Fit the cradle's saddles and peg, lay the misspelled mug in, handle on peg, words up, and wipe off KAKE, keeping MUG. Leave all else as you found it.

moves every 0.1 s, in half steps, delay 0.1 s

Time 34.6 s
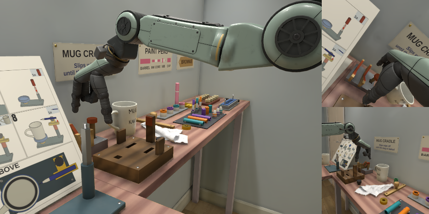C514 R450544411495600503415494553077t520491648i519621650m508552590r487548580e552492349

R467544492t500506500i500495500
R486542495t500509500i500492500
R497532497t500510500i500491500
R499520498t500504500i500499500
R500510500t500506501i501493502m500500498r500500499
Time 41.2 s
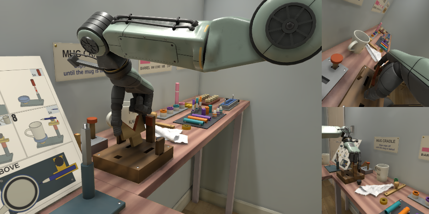C514 R481549408502600501552498585061t521502649i519611650m508554576r486552568e545490342

hold
R499500498503500505500
R501500498509500510500
R503500497515500517500t500536498
R503502497516498521500
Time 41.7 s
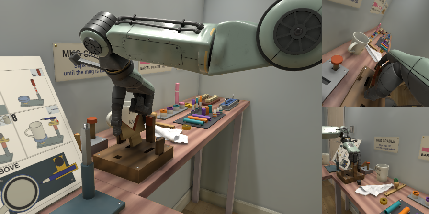C514 R480549408494600507552497585061t521502649i519611650m508554576r486552568e550494339

R503502495518498522500
R501502496518498522500
R501502498515498519500
R501500498510498514500
hold
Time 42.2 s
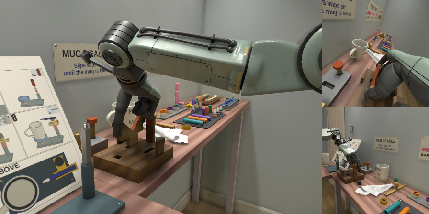C514 R480549408476595521551494586061t520502649i519611650m508554576r486552568e560500333

hold
hold
hold
R498502501503500503500
R498504501503502505500
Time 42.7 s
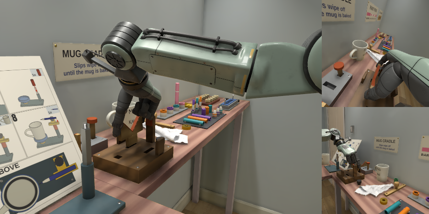C514 R480549408475594522551494586061t520502649i519611650m508554576r486552568e561501333

R500508500
R500510500
R501512502
R501514502
R500514500499500502500
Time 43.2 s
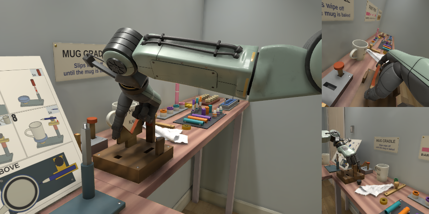C514 R480552408474594523552494585061t520502649i519611650m508554576r486552568e561501333

R500514500
hold
R500506500
hold
R500504500t500537498i503466499
Rt500528499i503474500
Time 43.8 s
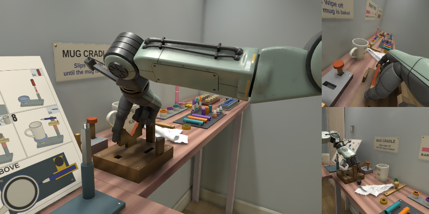C514 R480553408473594522552495585061t520502649i519611650m508554576r486552568e562501333

R500502500t500509501i501491501
R500500500t501500500i499500500
Rt501499500i499501500
hold
Rt501500500i500501500
Rt500498500i500502500
Rt500495500i500505500m500499504r500499503
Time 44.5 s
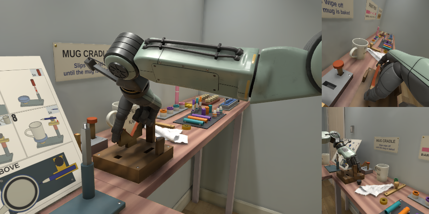C514 R480553408473594522552495585066t520499649i519614650m508554576r486552568e562501333

Rt500495500i501505500m500498508r500499506
Rt500497500m500498509r500499506
Ri501500500m500499508r500499506
Ri500499500m500500506r501499505
Ri500499500m500500503r501498505
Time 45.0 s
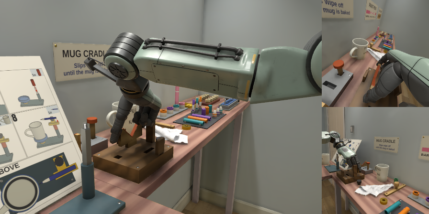C514 R480553408473594522552495585072t520494649i520618650m508551586r486550576e562501333

Rm500501503
Rm500501503
R502498501i500499500m500502504
R501486502497498497500
R501474502494498491500t500502500m500502502
R499460502489500489500t500506500m500501501
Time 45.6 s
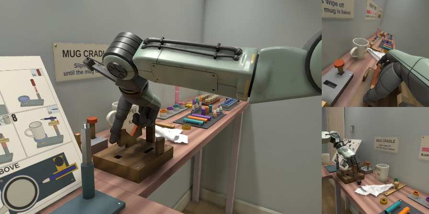C514 R479552408475595521551495586071t520494649i520618650m508551589r487548579e560500334

R495458497486500485500t500509500
R488470485485500481500t500510500m500500499
R481484476484500479500t500502500i500495501
R480500472484500479500t500512501i501483502m500500497r500500498
R482512472485500481500t500502500i500497500m499500500r500500501
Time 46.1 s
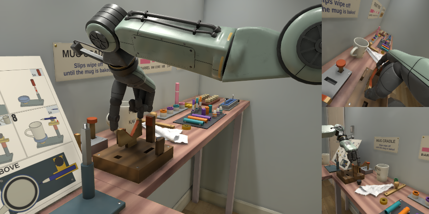C514 R478545405488599509551498586061t520504649i520616650m508552590r487548579e552496337

R485522475488500485500t500503500i500498499m500500501r500500501
R489526480491500490500t499499499i499501499
R493526487495500495500
R497524495i500495500
R501524498i500496500
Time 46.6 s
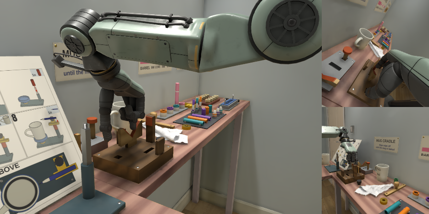C514 R475551398501600500551500586052t519509649i519608650m508552590r487548580e543490339

R502522499t500504500
R502524501t501500500i500499500
R502524501t500499500
R504526499i500499500
R504526499
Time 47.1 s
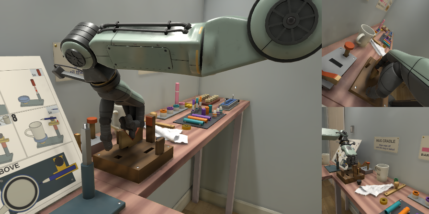C514 R475557398500600500551500586050t520509648i520603650m508552590r487548580e542490339

R504528499
R504536499
R506540498i500502500
R506542498i501503501
R506542498
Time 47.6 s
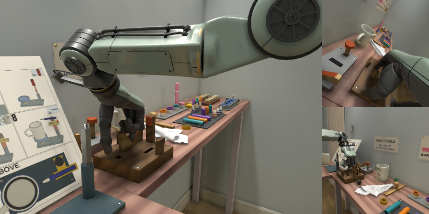C514 R475558398501600504551496586049t519509648i519601649m508552590r487548580e541489338

Ri501504501
Ri501504501
Ri501505501
R506538500i502505502
R506532500
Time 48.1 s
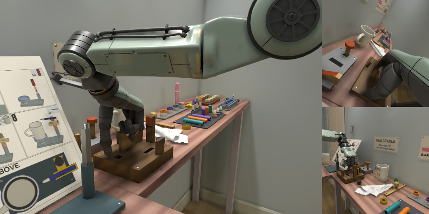C514 R475558398501600505551495586050t519509648i519602649m508552590r487548580e541489338

R506522500i502506502
R506502500
R505480503t500499500i501508500
R501458504492496502500t500496500i500511499
R496444501497490503500t500492500i500514498
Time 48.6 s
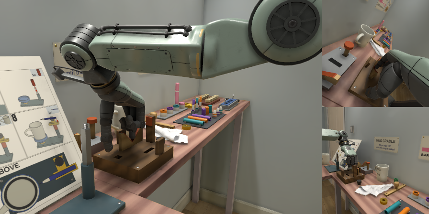C514 R475553398501600501550499587054t519507648i521609651m508552590r487548580e544491338

R490452501499480502500t500490500i499508499
R482468501500472500500t500489500i499506500
R476482502500468500500t500490500i499504500
R472490503500466500500
R472494503502464501500
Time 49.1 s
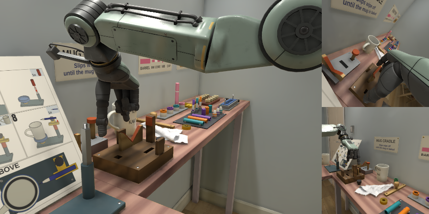C514 R470545399500600500526500597076t519492649i520621650m508552590r487548580e546493337

R471494501502464501500
R469496502502464501500
R468498504502462501500
R469500502501462502500
R471498501501464504500
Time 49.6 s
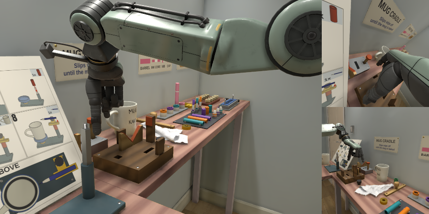C514 R461544399500600502491498600076t519491649i520621650m508552590r487548580e549494337

R469498502503464503500
R469500502502464501500
R470500504502464501500
R470500504501464502500
R470502504501464502500
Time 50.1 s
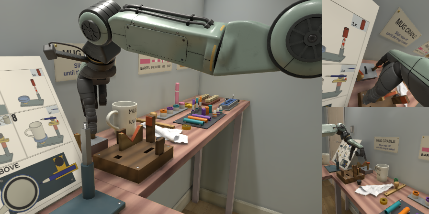C514 R453544400498600503457496590076t519491649i520621650m508552590r487548580e550494338

R470502504502464501500
R469502502502464501500
R469504502501464502500
R469506502501464502500
R470504504501464504500
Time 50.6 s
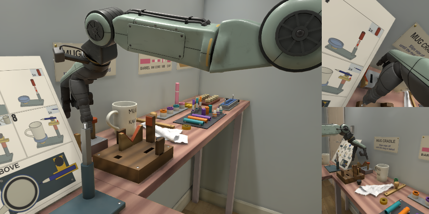C514 R444545401496600504429495570076t519491649i520621650m508552590r487548580e548492342

R474506505501466502500
R480508501501472502500
R485504500501482502500
R494504500501488502500
R498502501
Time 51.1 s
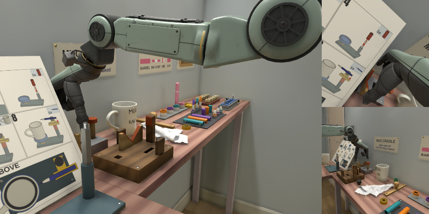C514 R439546401494600504415493552076t519491649i520621650m508552590r487548580e546490346

hold
hold
R499512498
R499524498t500502500i500498500
R499532498t500506500i500494500
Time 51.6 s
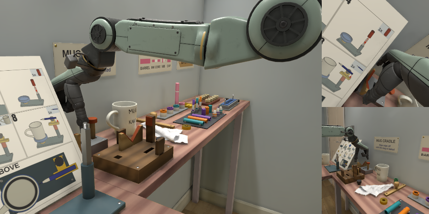C514 R439549401494600503414493551075t519492649i520620650m508552590r487548580e546490346

R498534499t500509500i500491500
R499528498500502500500t500510500i500490500
R499516498t500506500i500495500
R500508500t500501500i500498500
Rt501513501i501485501m500500498r500500498
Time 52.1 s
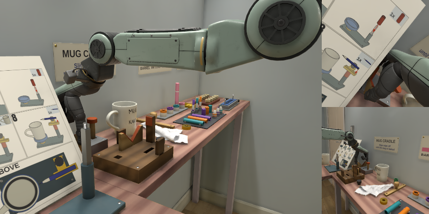C514 R439555401494600503415493552063t519500649i520613649m508552590r487548580e545489346

Rt501527500i501471500m500499496r500500496
Rt502537498i503462498
Rm500500496r500500496
R501494498t501538497i503462497m500500496r500500497
R501486498m500500496r500500497
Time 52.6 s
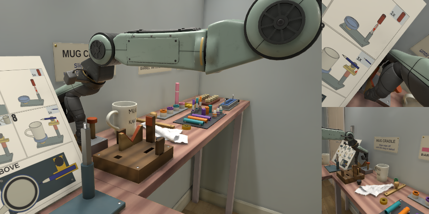C514 R439554401494600503415493552060t520502649i520610650m508552584r487548574e545489346

R502472499m500500496r500500497
R506458500
R512448499500506500500m500500496r500501497
R520448497499514498500
R528454497499524498500m500501497r500501497
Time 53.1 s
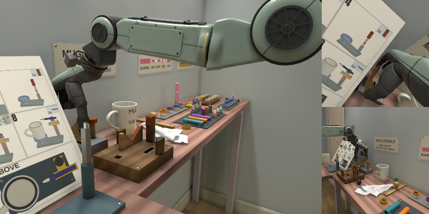C514 R442543401494600504418493556060t519502649i519610650m508552578r487549570e548491345

R534464495500530500500
R540474494500534500500m500501498r499501498
R540478496499538498500
R540484496499538498500
R542488495501538498500m500501500r500502499
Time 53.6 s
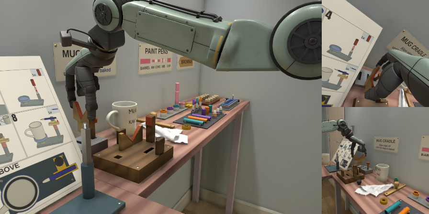C514 R452536400495600505440493580060t519502649i519610650m508553576r486550568e553496339

R544490494501538498500
R543490497500536500500
R545494496499536498500
R545494496499538498500
R543496497499538498500
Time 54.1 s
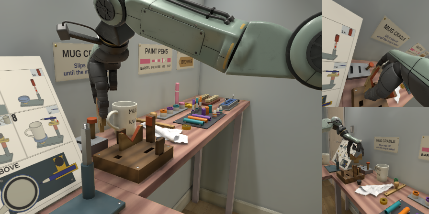C514 R464533398497600506471493595061t519502649i519610650m508554576r486552567e556498335

R545498498501538498500
R545500498501538498500
R545502496499538498500
R545502498499538498500
R544504501499538498500
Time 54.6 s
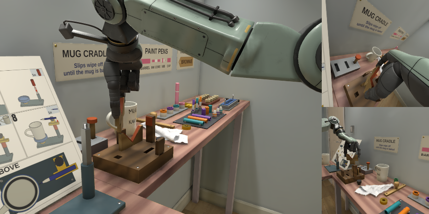C514 R477533398500600507506493600061t519502649i519610650m508554576r486552567e557499333

R542506501499538498500
R542510501499538498500
R542514503501536498500
R541520506499536498500
R535530507500532500500
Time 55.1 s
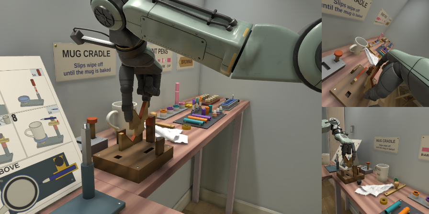C514 R488536399502600506540493591061t519502649i519610650m508554576r486552567e557499334

R529538507500524500500
R518538506499516498500
R509534504499508498500
R505526503
R502516501
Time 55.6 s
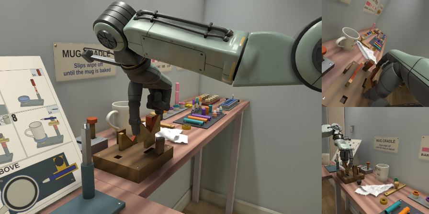C514 R493546400504600506552493585061t519502649i519610650m508554576r486552567e557499335

R500506500
hold
hold
hold
R499500502497500503500
R500502506493500506500
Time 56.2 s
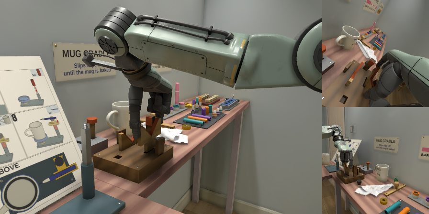C514 R493547400504600505552493585061t519502649i519610650m508554576r486552567e558499335

R500506506
R499508502
R498512501498500501500
R499514498
R502516499
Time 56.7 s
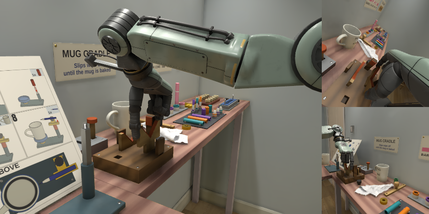C514 R493549401501600502552498585061t519502649i519610650m508554576r486552567e558499336

R502516499
R500512500
hold
hold
hold
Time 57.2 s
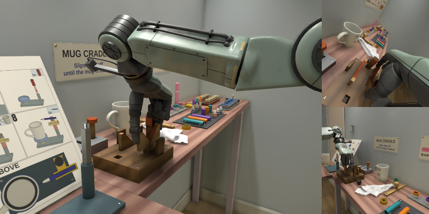C514 R493551401501600502552498585061t519502649i519610650m508554576r486552567e558499336

R501512498
R501522498
R500526500
R500524500
hold
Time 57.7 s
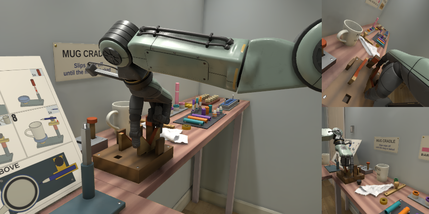C514 R493555401501600502552498585061t519502649i519611650m508554576r486552567e558499336

hold
hold
Rt501528499i503471499
R500502500t500509501i501490501
Rt500499500i499500500
Ri499501500
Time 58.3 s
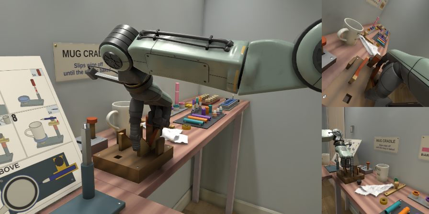C514 R493556401501600502552498585062t519501649i520611650m508554576r486552567e558499335

hold
Rt501500500i500501500
Rt500498500i500502500
Rt501494500i501506500m500499504r500498504
Rt500493500i501506500m500500507r500498506
Rt500496500i501503500m500500507r500499506
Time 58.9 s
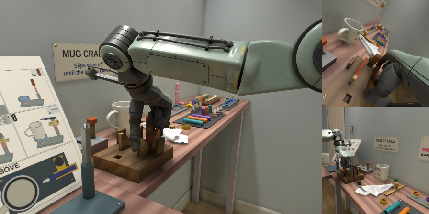C514 R493556401501600502552498585071t519496649i519618649m508553578r486551569e558499335

Rt500499500i501500501m500500507r500499507
Rt500501500m500499506r500499506
Ri500498501m500499505r500498505
hold
Rr500499502
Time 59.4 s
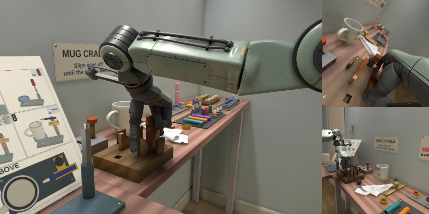C514 R493556401501600502552498585072t519494649i519619650m508553589r486548579e558499335

Ri501498500m500500501
R498498499
R498492501
R500482500
R499466496
R496452493t501502500i500499500
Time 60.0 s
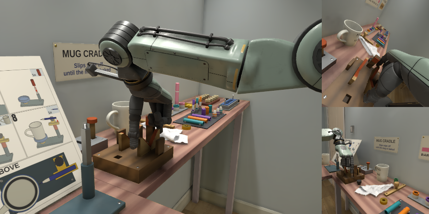C514 R493552400501600502552498585071t519494649i520617650m508553590r486548580e558499335

R490442494500496500500t500506500i499495500
R484438496500490500500t500509500i499492500
R475444500500480500500t500510500i500490500
R465456509499474498500t500510500i500490500
R458472521499470498500t500511500i500490500
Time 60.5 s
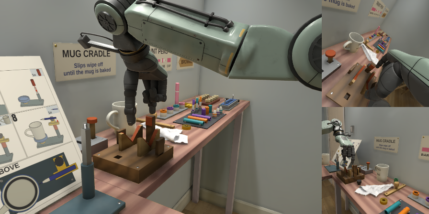C514 R487537400501600502540498592054t519506649i520605650m508553590r486548580e555498336

R449484528498466501500t500511500i500490500
R444494531498464501500t500511500i500490500
R445500533500464500500t500510500i500489500
R445506533501466502500t500508500i500495500
R444510531501466502500t500502500i500495500
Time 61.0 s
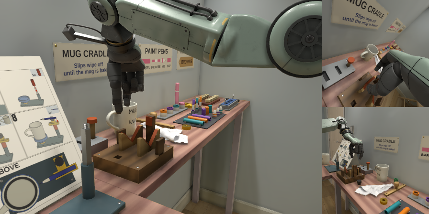C514 R472535409501600501508499600030t519522649i520590650m508553590r486548580e550494341

R444512531501464502500t500502500
R444514531499464502500i500494499r500500499
R446518531499464502500t501510499i501489498m500500497r500501497
R448520530501466502500t500501500i500501500m499500500r500501500
R453520527501470502500m500500501r500500501
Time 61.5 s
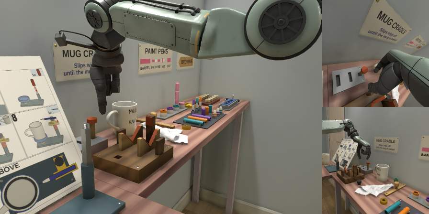C514 R457539417501600500475500597020t520528648i520582649m508552588r486549578e544488347

R461518523501474502500i499506501
R473514515501480502500
R486510508499488502500
R495506503
R499502502501498502500
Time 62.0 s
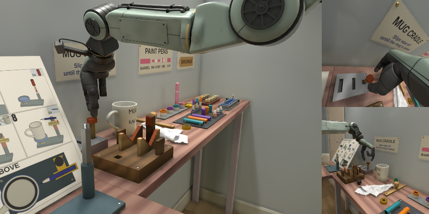C514 R450542421501600500460500592027t519524649i520588650m508552590r486548580e541484351

R500500500
hold
hold
hold
R500508500
R500518500t500503500i500497500
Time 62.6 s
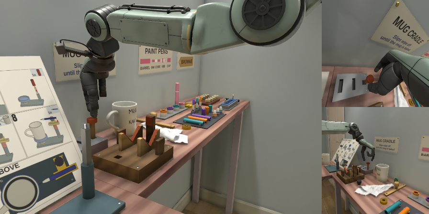C514 R450543421500600500459500591027t519524649i520588650m508552590r486548580e541484351

R501524502t500507500i500494500
R501526502t500510500i501491500
R502522499t500511500i501489500
R501514498t500509500i501494500
R499508498t500500499i500498500
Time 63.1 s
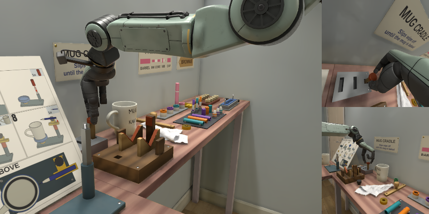C514 R451549421500600500459500591013t519534649i520579651m508552590r486548580e541484351

Rt501511497i502486496m500500498r500500498
R500500500t502523492i504474491m500499496r500500496
Rt504533488i506467486
Rm500500496r500500496
R500494500t504534487i506468486m500500496r500500497
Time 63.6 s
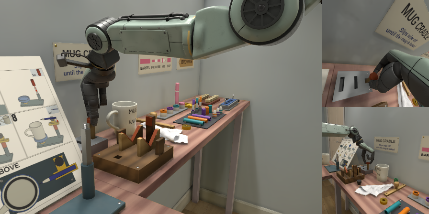C514 R450549421500600500459500591010t519535648i521576650m508552586r486548576e541484351

R500486500i506468487m500500496r500500497
R503474497m500500496r500501497
R506466492
R517462477m500500496r500501497
R529462461
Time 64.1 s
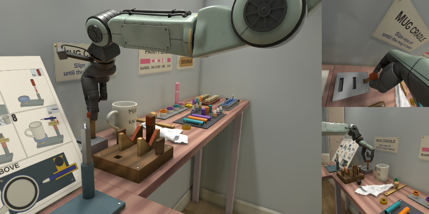C514 R451543420500600501460499591010t519535648i521577650m508552580r486549571e543486349

R543472443t505533487m500500497r500501497
R552480430
R558490422m500501498r500501498
R560494422
R555502427
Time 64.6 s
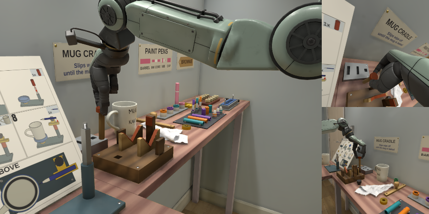C514 R465537403499600501459499591011t519535648i521577650m508553576r486551568e558499337

R547510436
R535516451
R523520471
R511518487
R503514495
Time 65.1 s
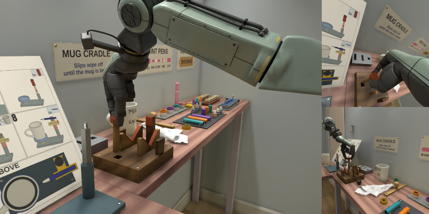C514 R475540389500600501459499591011t519535648i521577650m508553576r486551567e568504330

hold
R500502500
hold
hold
R499500502499500498500
R499500502499500496500
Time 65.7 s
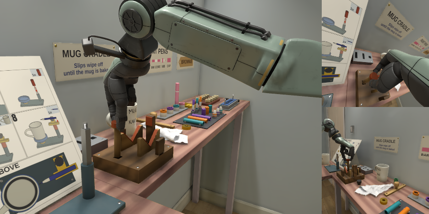C514 R475542389500600500459500591011t519535648i521577650m508553576r486551567e568504330

R499504502
R500508500
R500510500
R502512499
R500516500
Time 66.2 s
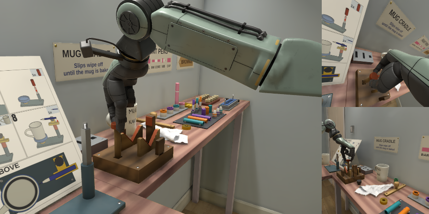C514 R474543390502600500459501591011t519535648i521577650m508553576r486551567e567503331

R500518500
hold
hold
hold
R502504499t504525492i504475491m500501500r500501500
R502502499t501509498i501491498m500501500
